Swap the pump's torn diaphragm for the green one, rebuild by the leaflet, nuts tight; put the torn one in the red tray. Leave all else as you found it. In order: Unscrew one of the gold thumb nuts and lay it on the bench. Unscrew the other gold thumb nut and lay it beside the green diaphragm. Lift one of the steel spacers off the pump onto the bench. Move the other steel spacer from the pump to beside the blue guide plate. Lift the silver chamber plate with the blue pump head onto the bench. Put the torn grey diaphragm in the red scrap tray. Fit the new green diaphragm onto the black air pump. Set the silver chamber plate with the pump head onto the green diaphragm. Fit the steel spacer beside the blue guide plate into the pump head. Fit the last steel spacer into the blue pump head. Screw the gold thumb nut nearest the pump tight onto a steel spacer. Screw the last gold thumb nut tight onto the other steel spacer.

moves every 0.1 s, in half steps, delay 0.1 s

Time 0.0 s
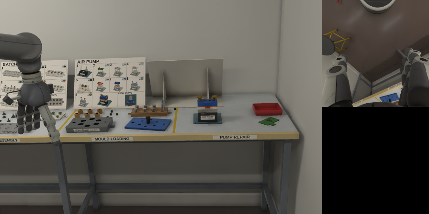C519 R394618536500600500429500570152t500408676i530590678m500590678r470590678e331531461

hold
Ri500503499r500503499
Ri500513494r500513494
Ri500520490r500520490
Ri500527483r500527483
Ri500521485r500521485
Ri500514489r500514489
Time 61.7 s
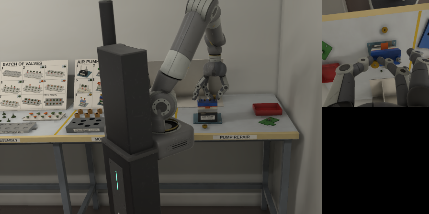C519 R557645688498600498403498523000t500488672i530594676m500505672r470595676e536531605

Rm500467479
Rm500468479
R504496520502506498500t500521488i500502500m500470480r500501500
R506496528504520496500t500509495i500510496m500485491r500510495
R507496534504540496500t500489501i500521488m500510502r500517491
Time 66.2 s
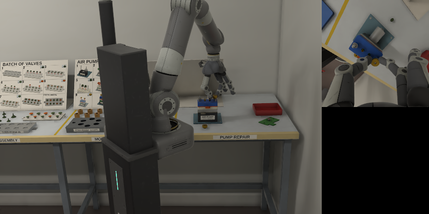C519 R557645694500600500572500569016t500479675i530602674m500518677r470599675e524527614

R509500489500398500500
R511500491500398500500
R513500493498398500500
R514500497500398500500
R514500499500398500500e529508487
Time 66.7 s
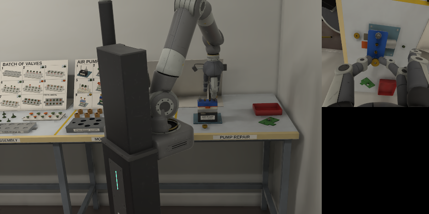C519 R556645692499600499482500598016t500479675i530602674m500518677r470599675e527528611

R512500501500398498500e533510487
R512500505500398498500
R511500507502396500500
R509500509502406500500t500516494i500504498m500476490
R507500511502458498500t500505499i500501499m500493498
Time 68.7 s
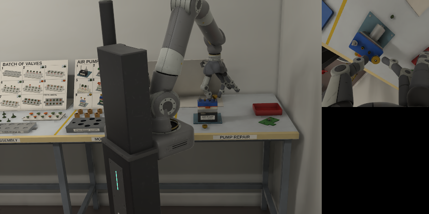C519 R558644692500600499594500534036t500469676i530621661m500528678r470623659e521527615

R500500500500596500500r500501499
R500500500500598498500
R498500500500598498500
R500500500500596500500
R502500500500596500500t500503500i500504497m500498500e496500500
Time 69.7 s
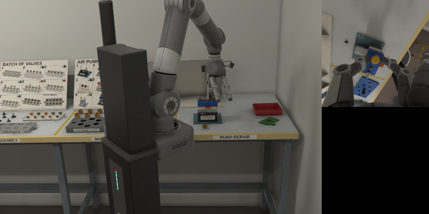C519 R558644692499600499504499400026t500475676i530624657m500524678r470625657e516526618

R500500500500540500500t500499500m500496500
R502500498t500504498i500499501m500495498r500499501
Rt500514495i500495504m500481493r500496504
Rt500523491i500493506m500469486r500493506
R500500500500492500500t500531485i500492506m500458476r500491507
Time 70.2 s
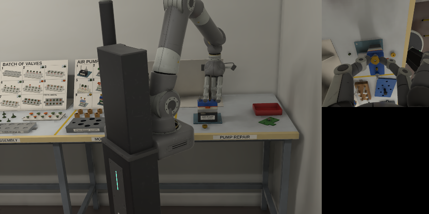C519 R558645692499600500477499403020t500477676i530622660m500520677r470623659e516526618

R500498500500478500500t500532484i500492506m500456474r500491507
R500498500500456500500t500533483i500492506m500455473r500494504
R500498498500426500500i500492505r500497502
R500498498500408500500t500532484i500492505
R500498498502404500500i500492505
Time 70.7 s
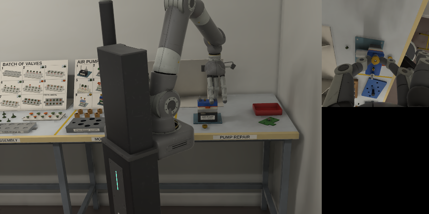C519 R558645692500600499520499402018t500478675i530609669m500520677r470606672e517526618

R500498498502402500500i500492505e513500489
R500498498500402500500i500492505r500502498
R500498498500402502500
R500498498500402502500
R500498498500402500500
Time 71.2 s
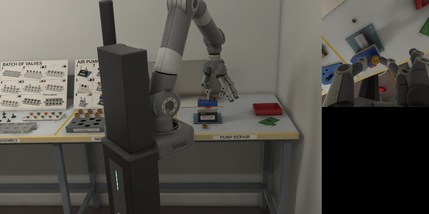C519 R558645692500600499591500459018t500478675i530599675m500520677r470602674e520526616

R500498498500402500500
R500498498500402502500
R500498500500402502500
R500498500500400502500
R500498498500398502500
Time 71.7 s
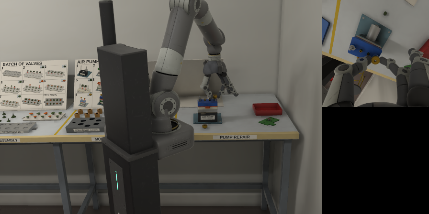C519 R558645692500600500587500550018t500478675i530598676m500520677r470602674e522527614

R500500498500398502500e519504488
R500500500500398500500
R500498500500398500500
R500498500500398500500
R500500498498398502500
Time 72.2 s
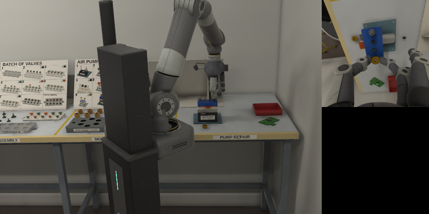C519 R558645692500600500507500600018t500478675i530598676m500520677r470602674e526528612

R500500498498396500500e527508490
R500500500500398500500
R498500498500398500500
R498500498498398500500
R500500498498402500500t500528487m500460478r500506497
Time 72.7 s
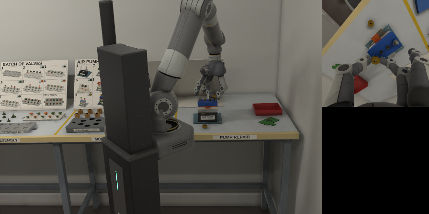C519 R558645692500600500420500560018t500478675i530598676m500520677r470602674e533530608

R500500498500446500500t500512496m500482493r500502499
R498500498500504500500t500499500m500500501r500499500
R498500498500554500500t500498500m500501500
R500500500498588500500t500497500m500502500r500498501
R500500500498602500500t500497499m500503499r500497502
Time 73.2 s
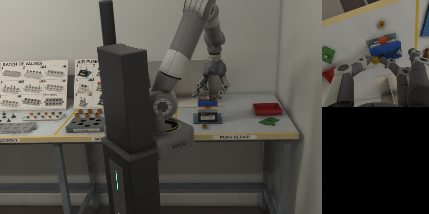C519 R558644692499600500416500554023t500476676i530598676m500522678r470601674e532530609

R500500500500604498500t500494500i500511494m500505500r500507496e479492510
R500500500500604498500t500495500i500518488m500505500r500515490
R500498500500602500500i500518488r500516489
R500498500500602500500i500515489r500509493
R500500500500602500500i500510492r500507494
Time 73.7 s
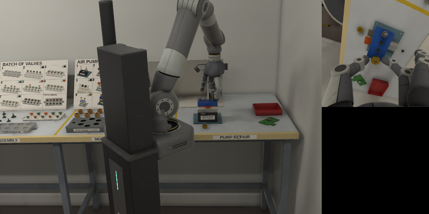C519 R558644692500600499499501600034t500470675i530616664m500528678r470615665e526528612

R500500500500602500500i500506495r500508493
R500500500500602498500
R500500500500600498500i500503497r500505496
R500498500500598500500
R500498500500598500500
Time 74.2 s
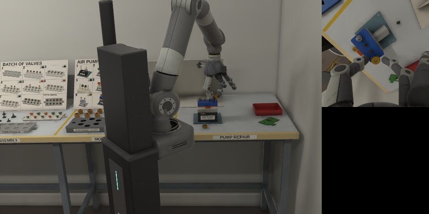C519 R558645692500600499583501556035t500470675i530623659m500528678r470625657e522527615

R500500500500598500500i500503497
R500500500500598498500i500504496
R500500500500598498500e494500501
R498500500500596500500
R500500498500596500500i500503497
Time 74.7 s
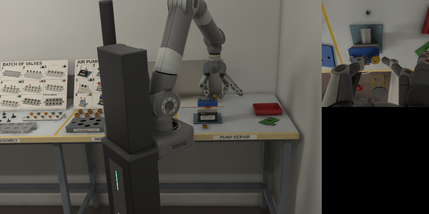C519 R558644692500600499594500465035t500470675i530622660m500528678r470625657e519526616

R500500500500598498500
R500500500500598498500t500504500m500496500
R500500500500596500500
R500500500500598500500t500504500
R500500500500598500500t500504500m500496500
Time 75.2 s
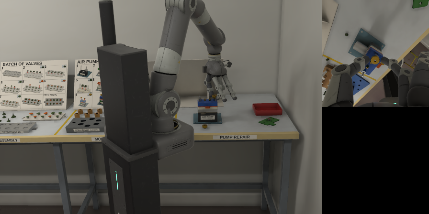C519 R558644692500600499528500404029t500473675i530621660m500525678r470625657e517526618

R500500500500584500500t500504500
R500500500500534498500t500504500m500496500
R500500500500480498500t500499500m500496500
R500500500500436500500t500501500m500499500
R500500500500410502500t500513495i500501499m500480492r500497502
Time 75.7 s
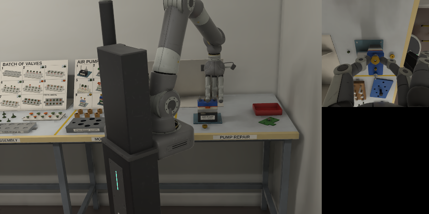C519 R558644692500600500497500400023t500475676i530621660m500522678r470625657e516526618

R502500500500402500500t500526489i500498502m500464481r500494505
R500500500500402500500t500532484i500494505m500454472r500493506e513500491
R500498500500402500500i500493506m500455474r500492506
R500498500500402502500t500531485i500492506m500455473r500492506
R500498500500404502500i500494504r500492506
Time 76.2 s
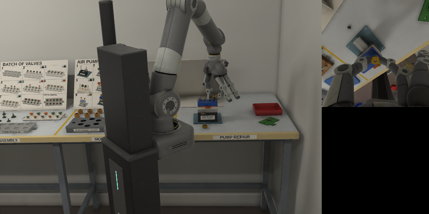C519 R558645692500600499579500438018t500478675i530614666m500520677r470615665e519526616

R500498500500404500500i500495503r500492505
R500498500502402500500i500495503r500492505
R500498500500402502500i500494503r500492505
R500498500500402502500i500494504r500492504
R500498500500400502500i500494503
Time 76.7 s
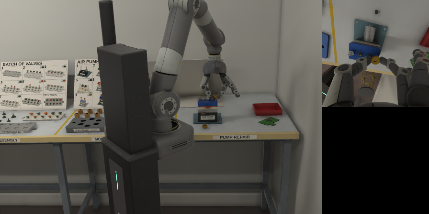C519 R558645692500600499596500527018t500478675i530605672m500520677r470604672e521527615

R500498500500398500500e517504488
R498498500500398500500r500495502
R498498498500398502500i500497501
R498498500500398502500i500496502
R498498500500398500500
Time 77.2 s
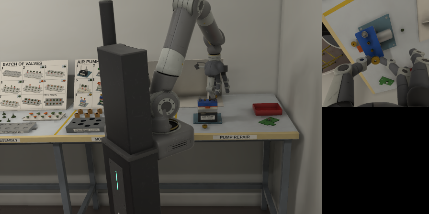C519 R558645692500600500531500595018t500478675i530598675m500520677r470595676e525528612

R498498498498398500500i500497501m500454473
R498498498498398500500
R498498498500398502500e527508488
R498498498500398500500
R500500498498398500500
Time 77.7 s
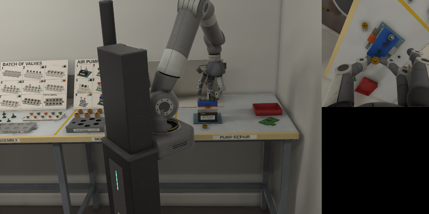C519 R558645692500600500438500579018t500478675i530595676m500520677r470595676e531529609

R498498498498398500500
R498498498500420500500
R498500498500462500500
hold
R500498498
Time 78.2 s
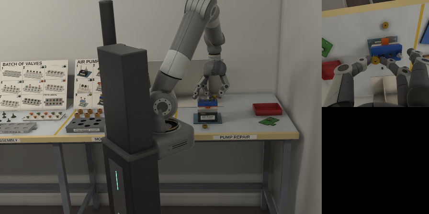C519 R558645692500600500403500524018t500478675i530595676m500520677r470595676e535531607

hold
R500498498500510500500t500516494m500475489
R500498498500524500500t500499500m500499500
R500498498498550500500t500499500m500501500
R500498498498582500500t500498500m500502500
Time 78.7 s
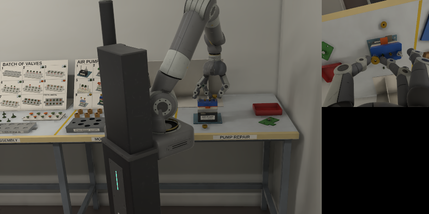C519 R558644692499600500409500542023t500476675i530595676m500522678r470595676e534530608

R500500498500600498500t500497500m500502500
R498500500500604498500t500495500i500509496m500505500r500508496e477492510
R500500500500602500500t500495500i500517491m500506500r500517491
R502500500500602500500i500517490m500504500r500517490
R500498500500602500500i500516489r500516489
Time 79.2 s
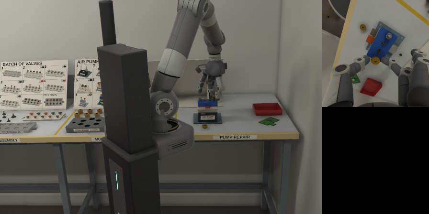C519 R558644692500600500484500599034t500471675i530609669m500528678r470609669e527528612

R500498500500602500500i500514490r500514490
R500500500500602500500i500511492
R500500500500602500500r500506495
R500500500500602498500i500502498
R500498500500600498500r500502498
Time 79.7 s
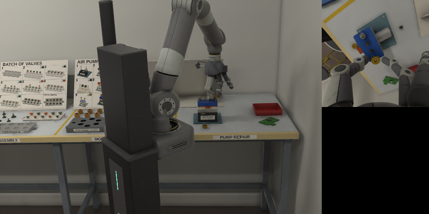C519 R558644692500600500573500568035t500470675i530624658m500528678r470622660e522527614

R500500498500598500500r500504496
R500500500500598500500e494500503
R500500500500598500500
R500500500500598500500r500503497
R498500500500596500500
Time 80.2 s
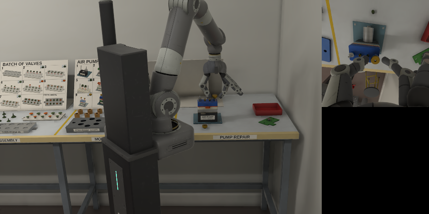C519 R558644692499600500598500480035t500470675i530624657m500528678r470622660e520527616

R500500500500596498500r500503497
R500500500500598498500
R500500500500598500500t500504500m500496500
R500500500500598500500
R500500500500598500500t500504501
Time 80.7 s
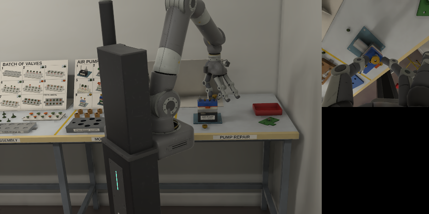C519 R558644692500600500541500409030t500472675i530624657m500526678r470621661e517526617

R500500500500596500500t500504501m500496501
R500500500500592500500t500504500m500496500
Rt500505500m500495500
R500498498500496500500t500501500m500494500
R502498498500448500500t500507497i500498502m500489496r500503497
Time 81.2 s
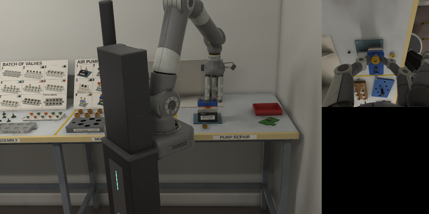C519 R558644692499600500487500401023t500476676i530624657m500522679r470621661e515526618

R500500500500416500500t500517493i500493506m500476489r500499500e514500495
R500500500500404500500t500526489m500465482r500496503
R500498500500402500500i500492506m500465482r500494505
R500498500500402500500i500492506r500495504
R500498500500402500500i500492506m500465482r500497502
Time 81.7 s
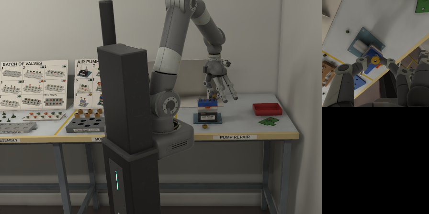C519 R558644692500600499568500427019t500478675i530615665m500520678r470612668e518526617

R500498500500402500500i500492505r500497502
R500498500500402502500i500492505
R500498500500402502500i500492505r500497502
R500498500502404500500i500492505
R500498500502404500500e513502489
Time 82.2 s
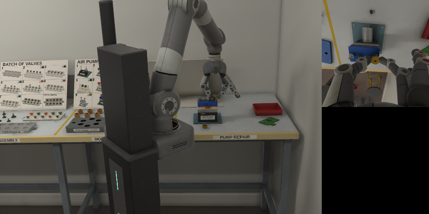C519 R558644692500600500599500512019t500478675i530603673m500520678r470608670e520526616

R500498500500402502500
R500498500500402502500
R498498500500402500500
R498500500500398500500
R498500500498398502500
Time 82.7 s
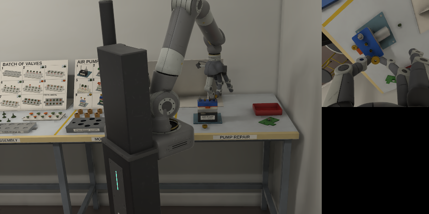C519 R558644692500600500548500588019t500478675i530599675m500520678r470607671e524527613

R498498500498398502500
R498500498500398500500e519506488
R498500498500398500500
R498498498500398500500
R498500498500398502500
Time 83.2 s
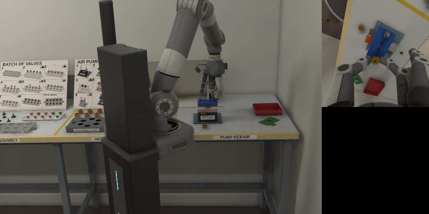C519 R558644692500600500453500588019t500478675i530599675m500520678r470607671e528528610

R500500498500398502500
R500500498498398500500e531510487
R498500498500410500500t500517493m500474489
R500496498500462500500t500505498m500492497
R500494498500520500500t500499500m500501500
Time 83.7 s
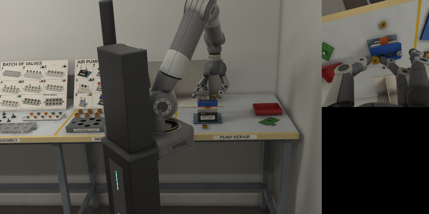C519 R558644692500600500405500530020t500477675i530599675m500521678r470607671e535530607

R498496498498566500500t500498500m500502500
R500498498498594500500t500497500m500502500
R500498500500604498500t500496500i500502499m500504500r500501499
R500498502500604498500t500494500i500513492m500505500r500509493
R500498500500602500500i500514491r500511492
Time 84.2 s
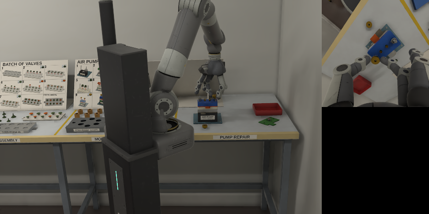C519 R558643692500600499457501590030t500472676i530603673m500526678r470609669e528528611

R500500500500602500500t500497500i500514491r500513490
R500500500500602500500i500513490r500510492
R500500500500602500500i500511491
R500500500500602498500r500504497e488498505
R500498500500602498500i500504496r500502498
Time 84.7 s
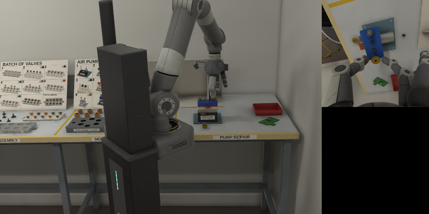C519 R558643692500600499552501585035t500470676i530623659m500528678r470624658e523527613

R500498500500602500500i500502498
R500500500500600500500r500501499
R500502500500596500500r500504497
R500500500500596500500
R500500500500596498500r500502498
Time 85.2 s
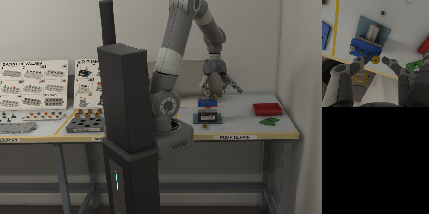C519 R558643692499600499600501507035t500469676i530624657m500528678r470624657e520526615

R500500500500598498500
R500500500500598500500
R500498500500596500500
R500500500500596498500t500502500m500497500
R500500500500598498500t500505500m500494500
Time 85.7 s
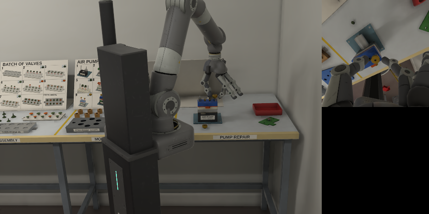C519 R558643692500600499564500423035t500470676i530624657m500528678r470625657e517526617

R500500500500598500500
R500500500500596500500t500505500m500494500e498500500
R500500500500598500500t500505500m500494500
R500500498500580500500t500505500m500498500
R500500500500538500500t500503499m500494498r500499501
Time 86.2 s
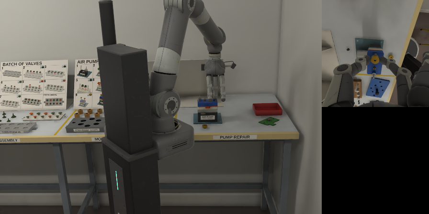C519 R558643692499600500481500402023t500475676i530624657m500521679r470625657e516526618

R500500500t500512495i500495505m500479491r500494505
Rt500520491i500493506m500467483r500493506
Rt500523490i500493506m500464481r500493506
R500500500500492500500t500523490i500490508m500464482r500492506
R500498500500478500500i500494505r500492506
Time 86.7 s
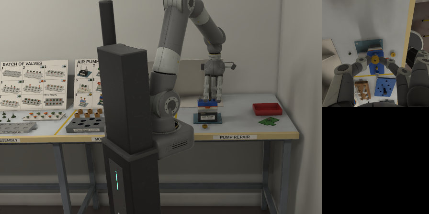C519 R558644692499600500479500402019t500477675i530614666m500519677r470617664e516526618

R500498500500456500500i500495503r500492506
R500498500500428500500i500497502r500492505
R500498500500408500500i500496502r500492505
R502498500502402500500i500495503r500494504
R504498502502400500500r500494504
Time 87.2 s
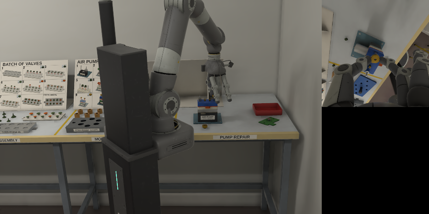C519 R557644692499600499546500411018t500478675i530606671m500519677r470605672e517526617

R506498503502400500500i500495503r500496502
R507498505502400500500r500499500
R509498509502400500500e515502493
R509498513502400500500r500498501e518504494
R507498515502398500500e516504495
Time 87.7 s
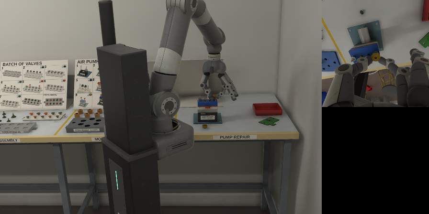C519 R558644689499600498599501484012t500480674i530601674m500515677r470602673e519526615

R502498520504398500500e514502497
R496496526504398500500e514502497
R492496527504398500500
R486496527502398502500
R480494528502396502500t500517493i500499500m500473485r500499500
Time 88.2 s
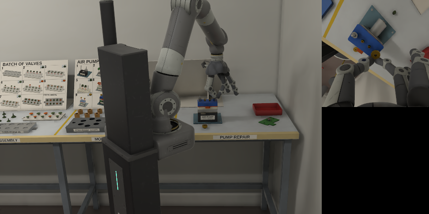C519 R561644689501600499570500571000t500487672i530601674m500505673r470599675e523527613

R474496524502396504500
R470496521500396504500i500499500m500478488r500498500
R467498517500396502500t500516494i500497501m500477487r500497501
R465498511500396502500t500516493i500496502r500497501
R464500503498396504500t500517493i500496502m500476486e519506488
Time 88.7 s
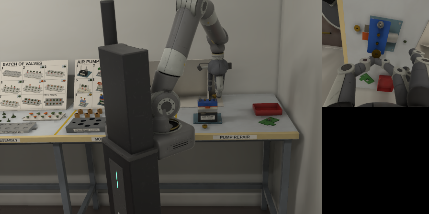C519 R563643692502600500480500598000t500489673i530598675m500503674r470596676e527528611

R464502499498396504500t500517492i500497501m500475485
R463502493496396504500t500518492
R463500489496396504500t500519491m500475485
R465502485496396504500
R470502477496428504500t500520490m500474484
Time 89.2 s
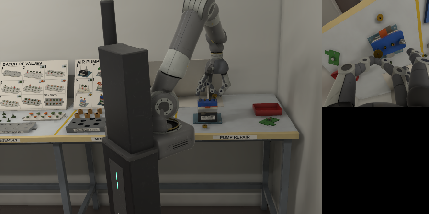C519 R562643696502600501407501536000t500487674i530595676m500503674r470595676e534530609

hold
Rt500499502i500530481m500504504r500530481
Rt500500502
R497496492500500500500t500501501m500505503 B500500500
Rt500504499m500506502
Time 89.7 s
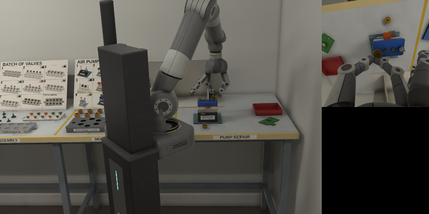C519 R561642697502600502403501524000t500483677i530623659m500503677r470623659e535531609

Rt500505499i500502498
hold
Rt500504500
Rt500503498m500496498
R497502490t500506497i500496504m500489495r500497502
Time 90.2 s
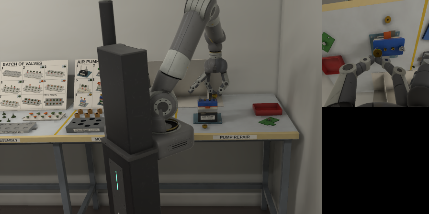C519 R561642697502600502403501524000t500487676i530624657m500508678r470624657e535531609

Rt500515492i500493506m500475487r500495505
Rt500510495i500493506m500482491r500493506
Rt500503498i500492506m500492497r500492506
Rt500499500i500492506m500498499r500492506
R500500498500500500500i500492506r500492506
